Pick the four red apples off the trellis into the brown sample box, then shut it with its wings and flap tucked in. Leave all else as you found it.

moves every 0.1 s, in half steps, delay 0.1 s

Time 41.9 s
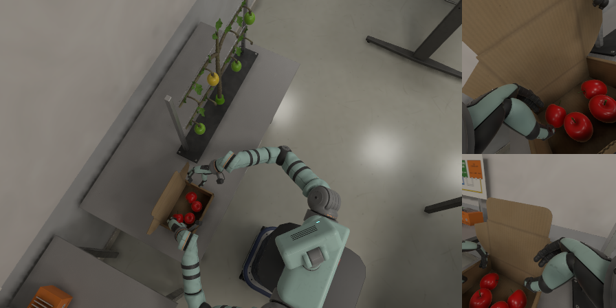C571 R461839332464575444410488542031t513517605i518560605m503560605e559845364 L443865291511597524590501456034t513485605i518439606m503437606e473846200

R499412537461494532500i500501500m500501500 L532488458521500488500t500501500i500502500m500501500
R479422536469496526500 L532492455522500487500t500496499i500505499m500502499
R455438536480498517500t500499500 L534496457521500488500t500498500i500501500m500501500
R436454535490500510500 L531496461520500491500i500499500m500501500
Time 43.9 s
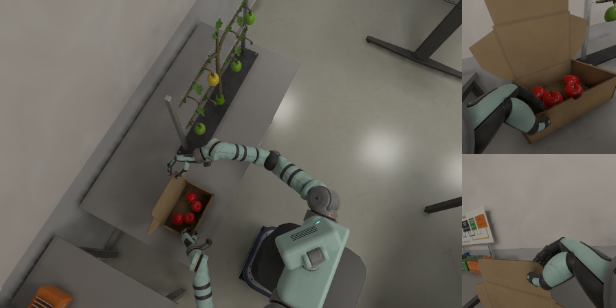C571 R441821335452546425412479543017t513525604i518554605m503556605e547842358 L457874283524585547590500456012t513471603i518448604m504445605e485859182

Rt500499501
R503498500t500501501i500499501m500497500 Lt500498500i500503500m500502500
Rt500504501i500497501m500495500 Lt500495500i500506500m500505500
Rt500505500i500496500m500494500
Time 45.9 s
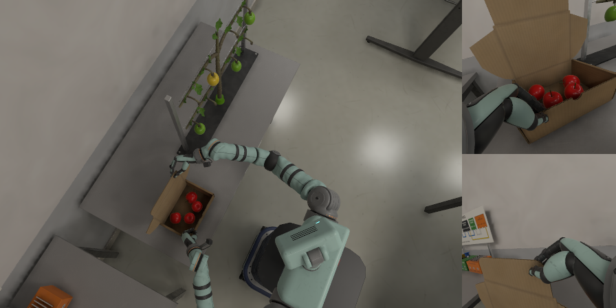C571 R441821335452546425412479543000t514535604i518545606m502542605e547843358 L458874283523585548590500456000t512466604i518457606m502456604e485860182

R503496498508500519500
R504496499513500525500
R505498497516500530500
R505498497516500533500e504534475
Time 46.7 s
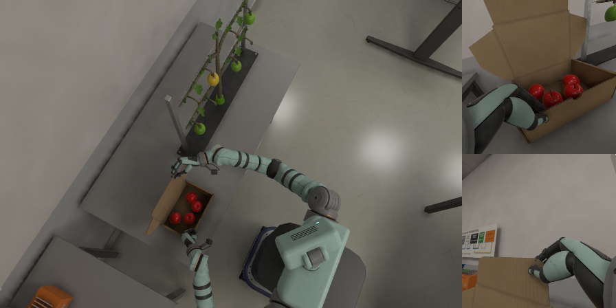C571 R442821334435537434430438535000t517535604i518546606m503539604e550854352 L457874283523585548590500456000t512466604i518457606m502456604e485860182

R514502492516500533500
R514502492516500533500t499534478i497472483m501494496
R514502492516500533500
R516504491517500535500
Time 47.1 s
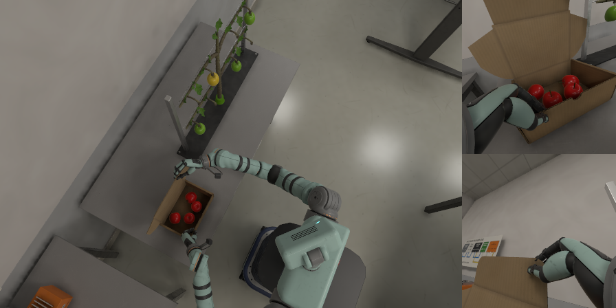C571 R444822333426527438449418525000t518535604i518546606m503538603e552862344 L457874283523585548590500456000t512465604i518457606m502456604e485859182

R518506490517500535500t497534478m501495497
R518508490517500535500e489522449
R515510490516500533500e493516461 Li497528483
R513512491513502530500t495534478i497471482m499496498
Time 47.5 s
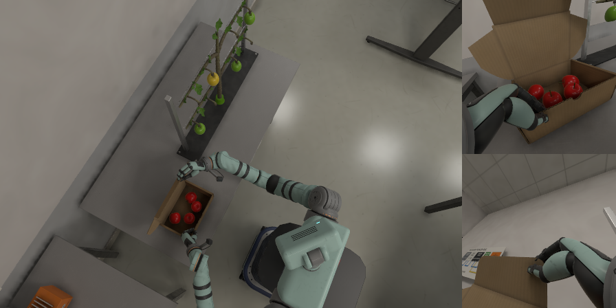C571 R447823331422517440468406515000t518536604i518546606m505539603e551866336 L458874283523585548590500456000t512465604i518457606m502456604e485860182

R513510494512502524500
R509506496507500517500
R505502497t495533479m501494497
R503500498502500503500
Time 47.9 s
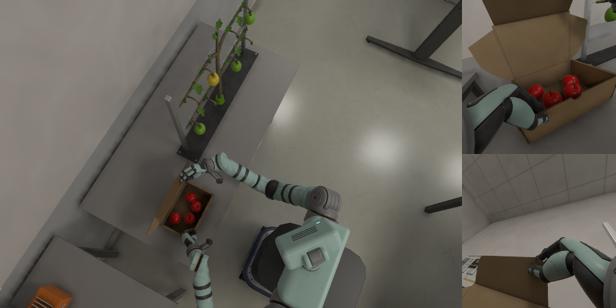C571 R449825330419509442482402509000t517536604i518547606m503539604e550868330 L458874283523585548590500456000t512465604i518457606m502456604e485860182

hold
hold
R503504498501500504500
R508510497502500506500t494532479m499495497
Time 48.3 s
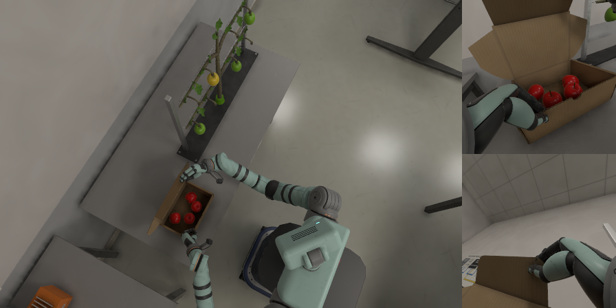C571 R449825330419509442483402508000t517536604i518547606m505540604e550868330 L458874283523585548590500456000t512465604i518457606m502456604e485860182

R511518495505500507500
R514526495506500508500
R512534496504498509500t495531480m499491495
R508538497503498508500
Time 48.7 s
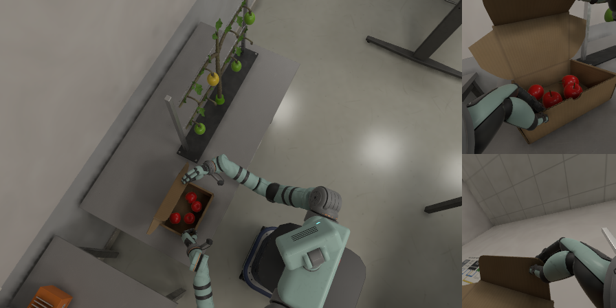C571 R452831329419505442490401505000t514537603i518546606m503544606e551870326 L458874283523585548590500456000t512465604i518457606m502456604e485860182

R503538500503500505500m501487492
R500536503503500505500i497473483m504484491
R495534503502498503500
R492532506504498502500i497477486m501484491
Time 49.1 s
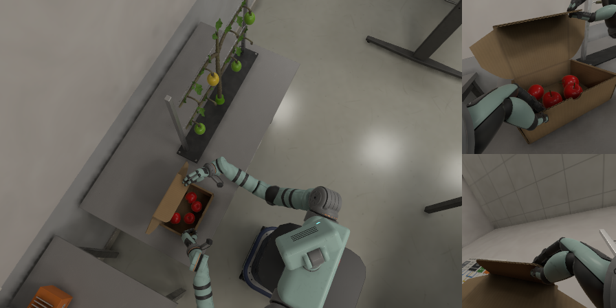C571 R451838329418502442495400504000t509534604i518542604m503547607e550871324 L458874283523585548590500456000t513465604i518457606m502456604e485860182

R493526507
R496516508t505533480m501480488
R502504503
R508494501499500491500t507531482i497479487m500477487
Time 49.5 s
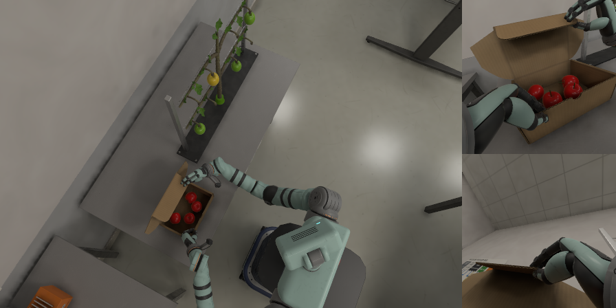C571 R450841330418501442497400503000t506536603i518541604m504550607e549869324 L458874283523585548590500456000t513465604i518457606m502456604e485860182

R512480499495500486500
R513468498496500483500t509531481
R512462499495498482500
R510458500493498483500t509533480m501482489e520500535
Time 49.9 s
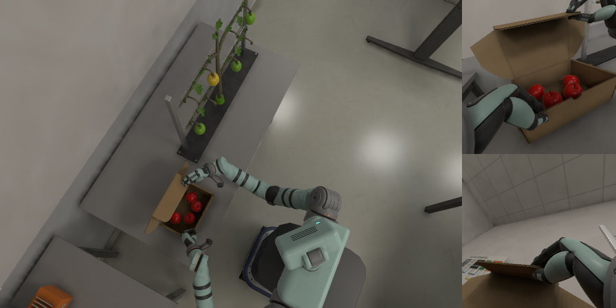C571 R451836329419506442488401507000t507535603i518541604m504546606e552871324 L457874283524585548590500456000t513465604i518457606m502456604e485860182

R507466500494500487500e517496539
R504476499497500492500t506528486i498483491m501489494e509494528 Lt504473485i498522488m502509495
R503486498499500496500t501510496i499494497m501497498 Lt501490497i499508497m501503499
Rt499500499i500499499m500501500 Lt500501500i500499500m499500500
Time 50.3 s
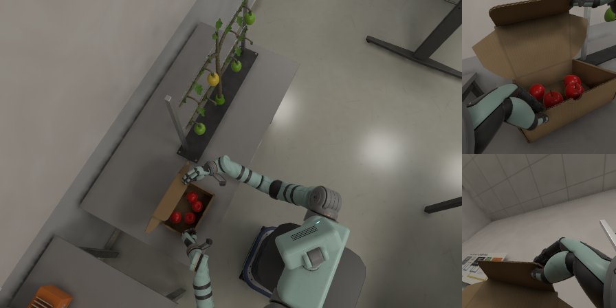C571 R452831329420511442478403511000t509533604i518543605m505544606e556871331 L458874283523585548590500456000t512466604i517457606m503456605e485860182

R502496499t499499500i500500499m499502500 Lt500501500i500498500m499499500
Rt499499500i500500499m499502500 Lt500501500i500498500m499498500
Rt499498500i500501500m500503500 Lt500501499i500498499m500497499
Rt500495500i500504500m500507500 Lt500505500i500493500m500494500
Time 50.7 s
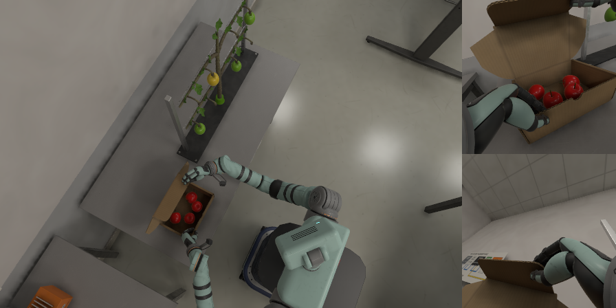C571 R452831329420511442478403511002t508531604i518546605m504546606e556871331 L458874283524585547590500456002t512469604i517454606m502453605e485860182

Rt502489500i500512500m500511500 Lt500511500i500489500m500490501
Rt504487500i500519499m500514499 Lt500509500m501492501
Ri499517499 Lt501505500
Ri500507500 Lm501498500
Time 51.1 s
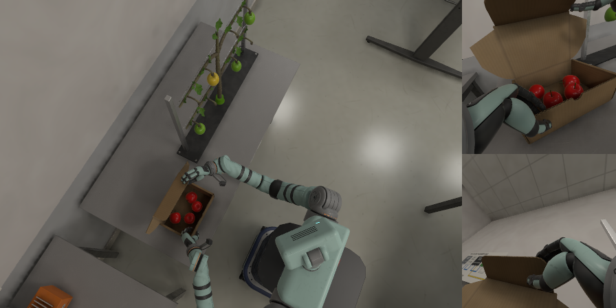C571 R452831329420511442478403511026t511520604i518560605m504559605e556871331 L457874283524585547590500456020t512477604i517444606m502445605e485860182

Rt501498500i500499501
hold
hold
R513494508497502492500 L499488496
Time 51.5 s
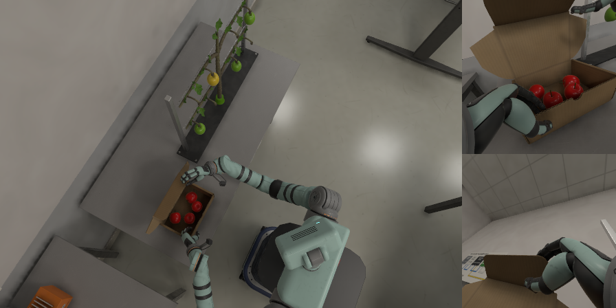C571 R452831329420511442478403511033t512517604i518562605m504562605e556871331 L458874283524585547590500456022t513478604i517443606m503443605e485860182

R524492517494504485500t501501500i500499500m500498500 L496478488503498500500
R535492529488510472500t501504500i500497500m500499500 L489460481504496499500
R541490537484514463500t501511499i500493499m500498500 L478448476506494498500t500502500i500498499m500498500
R531492534485512464500t501516496i499489497m500496499 L471446479506494498500t500504500i500496499m500496500
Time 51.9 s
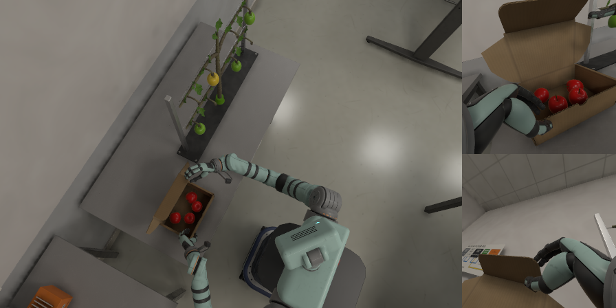C571 R458830335419524446460411521026t513521604i518559605m504561605e568870345 L454867279523583551591501458023t513478604i517443606m503443605e483856179

R516494530485512469500t500497500i500502500m500500501e552420617 L466450482504494499500
R511494526487510470500e532436578 L461454483504494499500i500498500
R512492531485510464500e504490512 L450446484506494498500
R506492540481516455500e485510486 L437432480506492498500
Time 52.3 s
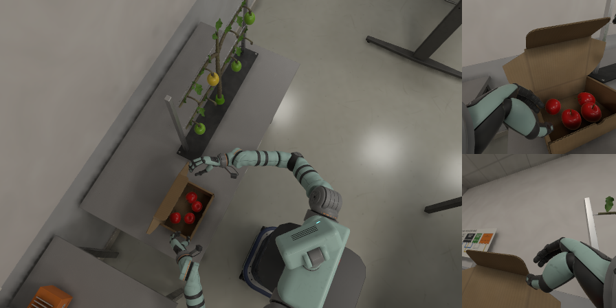C571 R461830341422536448444423531027t513521604i518559605m504560606e576859361 L447857276521581554592501462029t513482604i517440605m503440605e480852177

R504496548478520452500 L429426479506490498500
R506496547478520452500 L426424478507490500500
R498500543480518450500 L427428480509490499500
R487502541479518449500 L428432484509490499500
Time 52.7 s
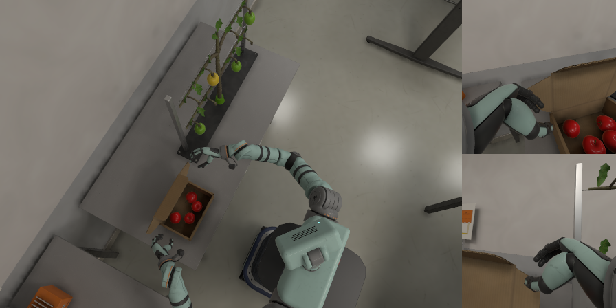C571 R462830352432555451427454551030t513518604i518561605m504561606e573857362 L430841272519578560595502468030t513482604i517440605m503439605e475842177

R474506533480518450500 L428450494509488499500
R465510527482516454500 L429474503509486499500
R469508519488514465500 L445494512509488499500
R479502512491510477500 L463506514507492500500
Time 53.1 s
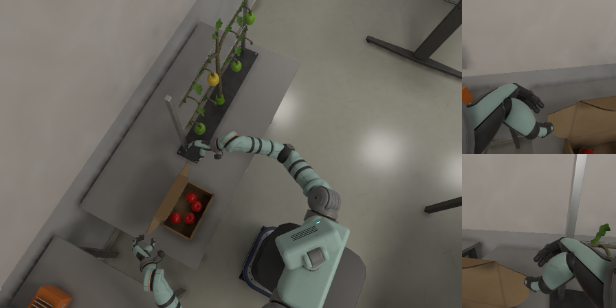C571 R456834359449569449424490564030t513518604i518561605m504561606e562844367 L414833271515573566597501477030t513482604i517440605m503439605e470836182

R491498504496504488500 L484506509
L498500504501498502500
hold
hold
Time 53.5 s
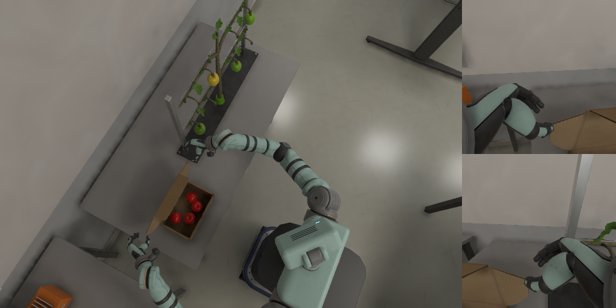C571 R454834360453572449425498566030t513518604i518561605m504561606e558840367 L410834273513572569598502479030t513482604i517440605m503439605e470836186

R498504494500500500500t500501500i500499500m500499499 L506506505t500499500m500501500
R492514486499502498500t500503500i500498500m500498499 L508514514499500498500t500496500i500501500m500502500
R488524476t501511498i499493499m500495499 L510522522t501488498i500507499m500504499
R487530470499500498500t500503500i500497500m499497500 L515530529499500498500t500497500i500504500m500503500
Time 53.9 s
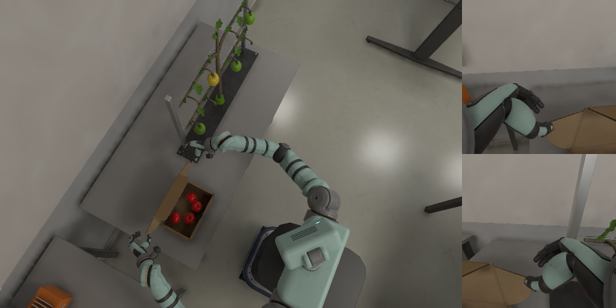C571 R452837358453572449426499567027t513520604i518559605m504559605e557840366 L411836276514572568598501479026t513480604i517440605m503441605e470837187

R488532469t500506499i500496499m500498500 L516532530t500493498i500504499m500503499
R489530471t499497502i500501501 L517528527t499503501i500499501m500501500
R494520477t500503500i500497500m500498500 L515520519t500496500i500502500m500502500
R497510485t501512497i500491498m500495499 L511512512t501490497i500507498m500504499
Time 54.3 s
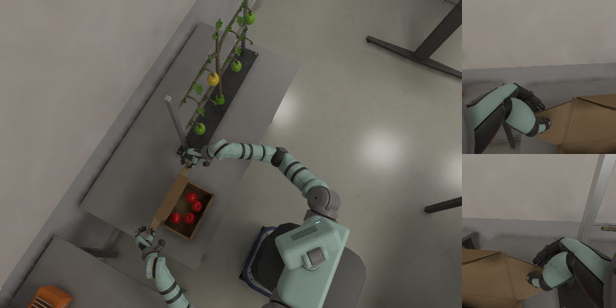C571 R449844351454572449426500567020t513524604i518556605m504557605e555844362 L414844282514572568598500479018t513475604i517444605m503444605e471841190

R500504493t500498500i500501500m500500501 L506504505t500503501i500499501m500499501
R502500496m500502501 Li500497501
hold
Rt500500501i500499501m500497500 Lt500500501i500502500m500503500
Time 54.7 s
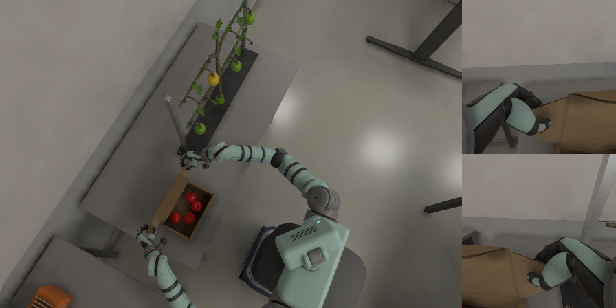C571 R449845350453572449426500567018t513524604i518555605m504556605e555846361 L415845283514572568598500479019t513475604i517444605m503444606e471842191

R502496499t500504500i500496500m500494499 Lt500495500i500505500m500506500
Rt500505500i500495500m500494500 Lt500494500
Rt500505500i500494500m500495500 Lt500494500i500505500m500506500
Rt500504500i500495500m500495500 Lt500495500i500505500m500506500
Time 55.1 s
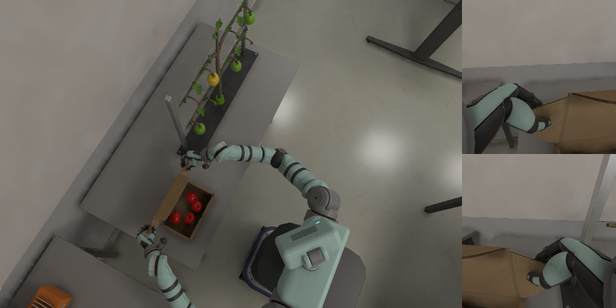C571 R449845350453572449426500567011t513527604i518552605m504551605e555846361 L415845283514572568598500479010t513472605i517449605m503449606e471842191

Rt500504500i500494500m500495500 Lt500495500i500505500m500506500
Rt500504500i500494500m500495500 Lt500495500i500506500m500506500
Rt500504500i500494500m500495500 Lt500499500i500506500m500501499
Rt500504499i500497499m500498499 Lt500493498i500503499m501504498
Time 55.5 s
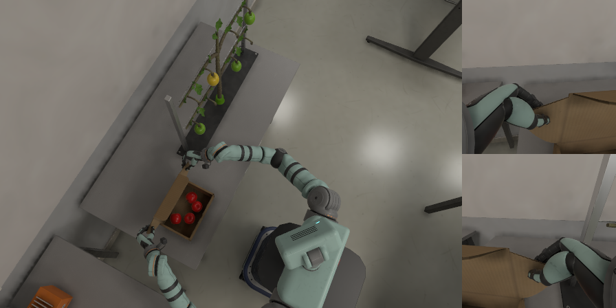C571 R449845350453572449426500567002t513531605i518545606m504546606e555846361 L415845283514572568598500479001t513468605i517455606m503454607e471842191

Rt501514494i499492495m500495496 Lt502483493i499508495m501507496
Rt503523489i499486492m500492495 Lt503475488i499514492m501510495
Rt503525487i499486491m500491495 Lt503473486i499515491m501511494
Rt503524488i500485492m501490495 Li500516492m501512494
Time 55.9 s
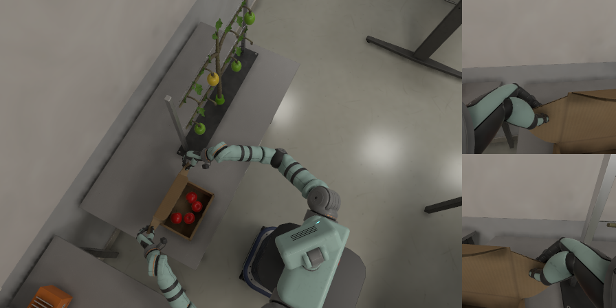C571 R449845350454572448425500567000t513533604i515543605m503545605e555846361 L415845283514572568598500479000t513465604i516456605m504454606e471842191

Lm500512494
Lt503475488
hold
hold
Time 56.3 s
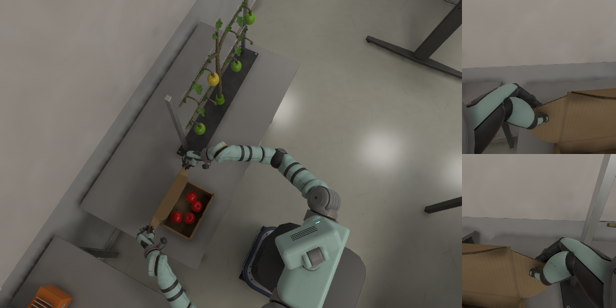C571 R449846350454572449426500567000t513534603i517543605m504545605e555846361 L415845283514572568598500479000t513465604i517456605m505454606e471842191

R504496499500506500500 L503496498500494500500
R506496498500514500500 L505496497500486500500
R508494497500526500500 L508496497500474500500
R511494495500534500500 L511496495500466500500
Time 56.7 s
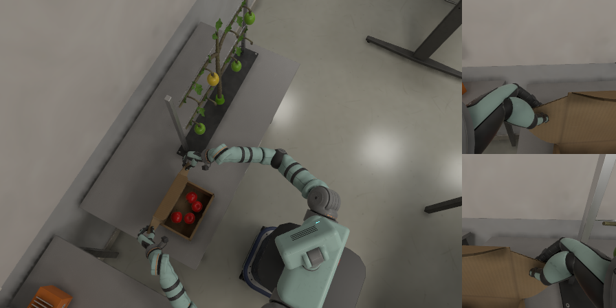C571 R449846350450572452431500572000t513534604i517543605m504545605e555846361 L415845283509572569599500487000t513465604i517456605m504454606e472843191

R513496491500538500500 L514496495500462500500
R515496490500542500500 L517498496500458500500t505474487i499515492
R514496488500542500500 L519498496500456500500
R514496485500542500500t505523489i499486493m500487493 L520496498500458500500
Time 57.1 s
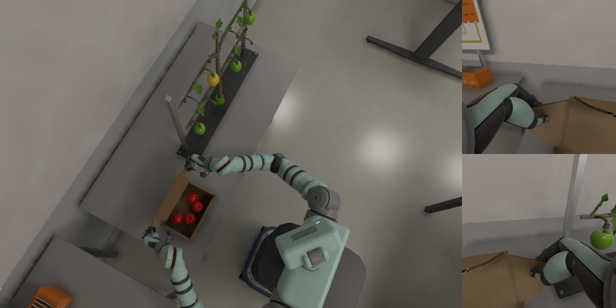C571 R451845349438572469455500590000t511534603i517543604m505547606e553850357 L417845282488572568599500517000t512465604i518457605m505453607e473846194

R513496484500542500500 L522496500500458500500i498514493m500515492
R512496479500542500500 L524496503500458500500
R511496473500542500500t506522489m496486492 L526498506500458500500
R508498470500538500500 L528498509500462500500t510475487i499512494m504515492
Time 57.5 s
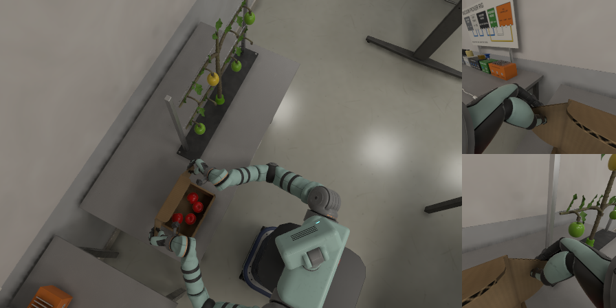C571 R454845345431572493490500600000t511535603i518543604m507547606e545856343 L422845282465572560586500551000t509465604i518458604m500452607e478853207

R505500465500530500500 L530498515500470500500e534526574
R503498462500522500500t509522489 L532498522500478500500t510475487i500514493e541526573
R497498461500512500500m503487493 L530500525500486500500e537518560
R494498463500504500500 L527500528i502517492m504512494
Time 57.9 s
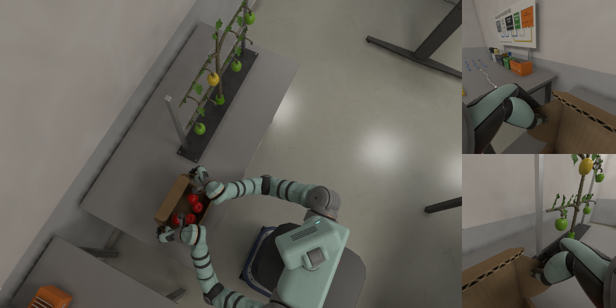C571 R455845339431572506508500600000t512534603i518544605m503544605e540858331 L427845285454572552575501566000t512465604i516455605m501456605e486859221

R492498471 L519500523
R495498479500500500500 L514500517t504475487m502507496
R500500483501498504500 L514500510504502502500
R507506485504496509500 L517504503506504508500i499518491m500509495
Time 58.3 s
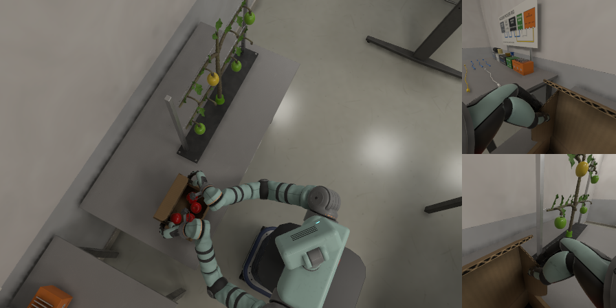C571 R454845336430571508510499599000t516533604i518545605m507544604e538858328 L429845288453571552575501567000t516465604i517454606m504457605e488859224

R516512484507496517500 L522512497509504516500e509524467
R523516481512494524500 L529518492513506522500e519536457
R527522479514492527500e550534523 L531522493514506527500e523538450
R525526480515492529500t501524488i498483492m497490494e555536516 L531526493515508529500t500475487e525536446
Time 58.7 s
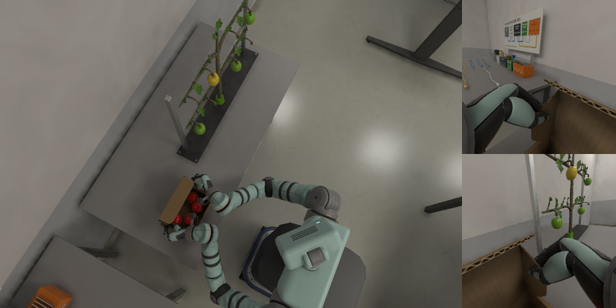C571 R458847334421559513510492599000t516533604i518545605m507544604e545863332 L434847285443560557574507567000t516465604i517454605m505457605e491864218

R523528481514492527500e555532516 L529530492515508529500e526532443
R521532481514490527500e555526516 L527532493514510527500e526528443
R519534485514490524500i497484492m499492495e554524514 L524534496511510526500e527524447
R517536486513490522500e551520511 L521536495510510525500e527520452
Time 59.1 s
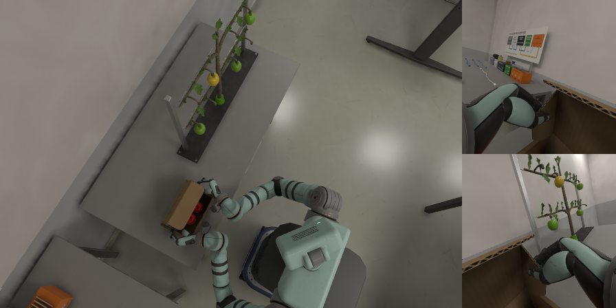C571 R464852331409539516509483598000t516534604i519545606m505543604e557870335 L439852282434540564574517565000t516465604i517454605m505456605e497872206

R515538487514490520500e546518507 L518540495509510523500e528518456
R514538488513490518500e543516502 L517540496508510521500e528516463
R511538488511492516500e538516498 L515540497507510517500e528516471
R509534489511492512500e531514493 L513538498505508514500e527514479
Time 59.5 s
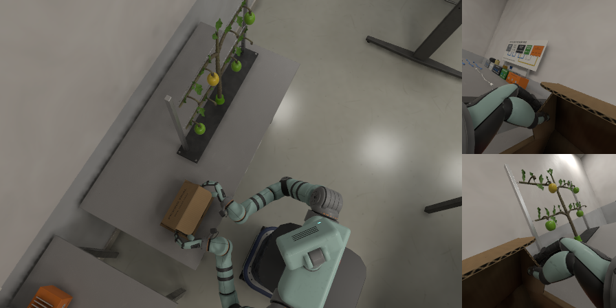C571 R468860329403521515510473596000t517533604i521546605m506543604e570876335 L443860280431521569572527564000t516465604i517454606m506456606e505877195

R504528492507492507500e523512491 L510530500504506509500t499476488i499518492e522512487
R501520494505494504500t499518492i495487494m498494497e514508492 L505520504502506506500t499481491i499514494m499509495e515508494
R499510496503496500500t499507498i498496499m499498499 L502512503t500493498i500505499m499503499
R498506497t500499500i501501500m501500500 Lt500501500i501500500m500499500
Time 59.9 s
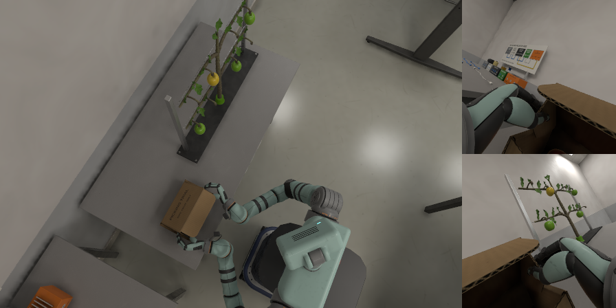C571 R469864329402515515510470595000t517533604i519546605m505543604e573878333 L444864279430514570571531564000t516465604i517453606m506455606e509879194

R498504497t501499500i502501500m501502500 L501504504t500501500i501499500
Rt500498500i501502500m501502500 Lt500502500i500499500m501498500
Rt500498500i501501500m501503500 Lt500502500i499499499m501498500
Rt499494500i501505499m501506500 Lt499506500i499496499m500494500
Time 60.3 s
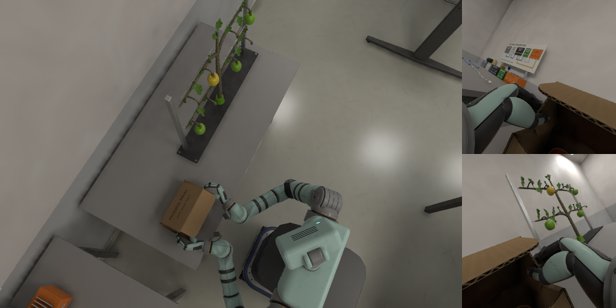C571 R469864328402515514509470595003t517531604i521550606m507545604e574878333 L444864280431515571571530563003t516467605i518450607m506453606e509879194

Rt497493500i500507499m499509501 Lt498509500i500493498m500490499
Rt497494500i497507498m498508501 Lt498508500i500493499m498492499
Rt497496500 Lt498505500i500495499m499496500
Ri496501500m498502501 Li500498500m498499500
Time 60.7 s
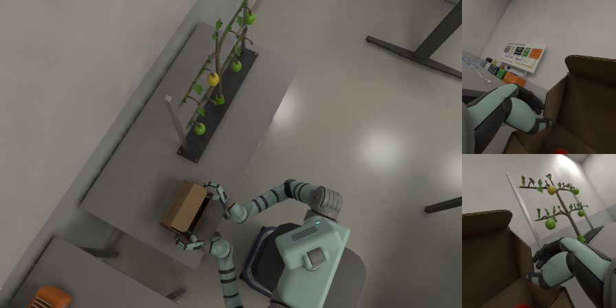C571 R469865328402516513508470595018t515525604i520557605m506554605e574878334 L444865280432516571572530562019t514476605i517443605m505444605e509879194

Rt498499500i498499501 Lt499501500i500502500
Ri499498501m498501500
hold
hold
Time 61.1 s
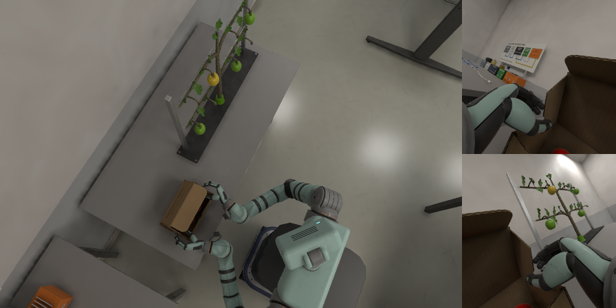C571 R469865328402516513508470595020t513523604i518556605m503555605e574878334 L444865280432516571572530562020t513477605i517443605m504444605e509879194

hold
hold
R513496494 L509496496
R525494490e521510488 L520496491e522508497
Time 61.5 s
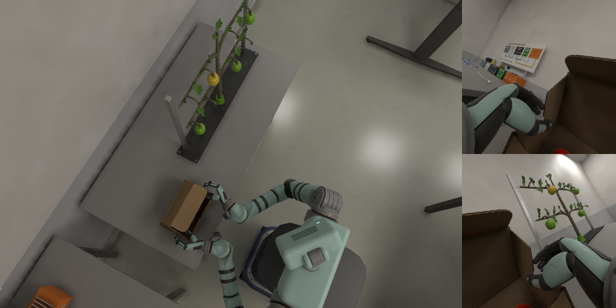C571 R469865328402516513508470595020t513523604i518556605m503556605e574878334 L444865280432516571572530562020t513477605i517444605m504444605e509879194

R538492488500496497500e537514484 L532494483e539514490
R549490493500492490500e552514491 L536490475499502498500e543514482
R547488516500486478500e558506510 L525490466491508494500e533508467
R540486536500478468500e557494533 L510490462485514489500
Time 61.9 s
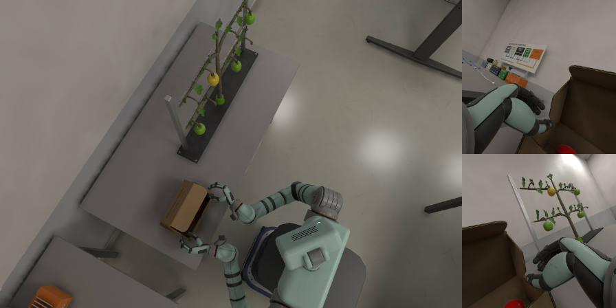C571 R478864327403522509502470595020t513523604i518556605m503556605e582881331 L451864275433518572574530561020t513477605i517444605m504444605e516882191

R532482546502472464500 L494490456480520485500
R525474546504468463500t500496500i500503500m500503500 L481490455475524481500t499504500i500497501m500497500
R511460534508464465500t500491500i500509500m500509500 L477490460473526482500t499509500i500492501m500491500
R498444521512460468500t500486500i500514500m500514500e483418609 L475492468474528484500t500514500i500487500m500486500
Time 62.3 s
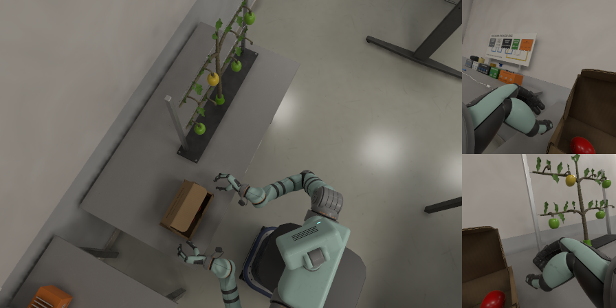C571 R484860336413548488472471592023t513521604i518557605m503557605e592876344 L449863266449538577586529543024t513479605i517442605m504442605e514878177

R489436512515458470500t500483500i500516500m500517500 L471496483476530487500t500517500i500484500m500484500
R486430508517456471500 L467500498479534490500t500518500i500482500m500483500e424424453
R485428506516456474500 L465506510482536491500t500518499i500482499m500482500e423416463
R483428507516456474500 L461506515483536493500t500515498m500485500e427412475
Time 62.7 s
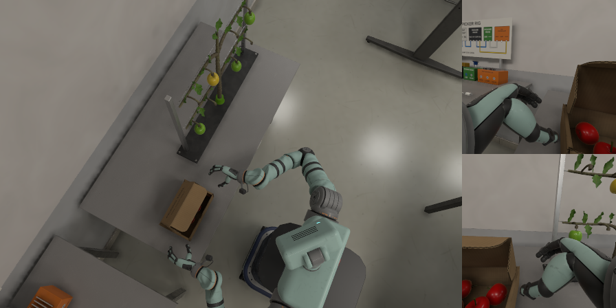C571 R482847338433568470438471573057t512505604i518574606m503575605e587855366 L443864264472555578595526515063t513498605i517422606m504423606e499864164

R480430502514458475500i500501500 L463506516481538494500i500492498
R472434491513464476500 L463506516481538494500i500496499
R454444466509474484500 L461508517483538493500
R437458441504486492500 L461508517483538493500
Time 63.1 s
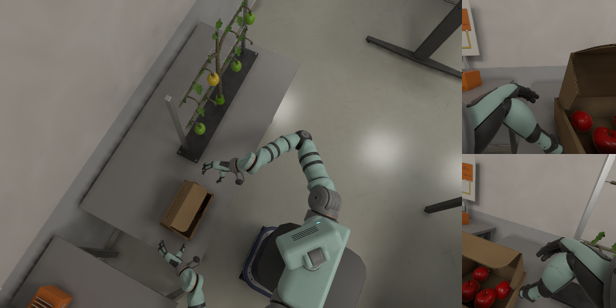C571 R477833336456581462416477549060t512503604i518575606m503576605e578830378 L435866268497567574596522484080t513510603i517411604m504411606e484845161

R426470422504494495500 L463508516481538494500
R422476413502498496500 L465508517483536493500
R438484421502502496500 L469502512485530493500
R457492435505504494500 L472498505486520498500e466418556
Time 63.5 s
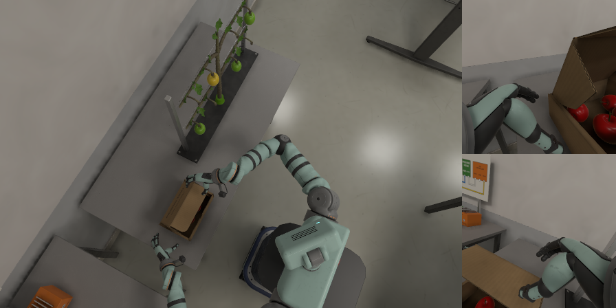C571 R461828319462584462412480544060t512503604i518575606m503576605e555826371 L428870272521575563589513456080t513510603i517411604m504410606e471823168

R468494444507504493500 L479496508488516501500e481478543
R466494441507502493500 L483500514489520498500
R456498423512502486500 L477504516487526495500
R452502409518504480500 L473506517487530495500
